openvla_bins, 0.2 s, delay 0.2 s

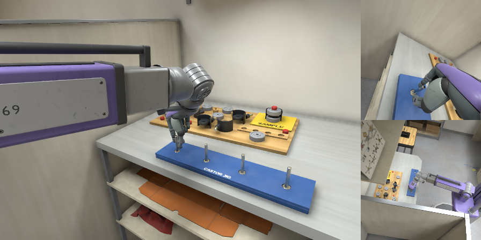R -10 65 655, 7 92 39, -40 -33 85, 8, tips 15 29 122, 15 66 123, 7 36 86, -9 32 79, -18 32 70. Base. Camera 365, -7 -92 -39

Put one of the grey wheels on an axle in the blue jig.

126 110 125 128 128 128 68 128 122 128 128 134 128 128 128 128 128 128 128 128 128 128 128 128 128
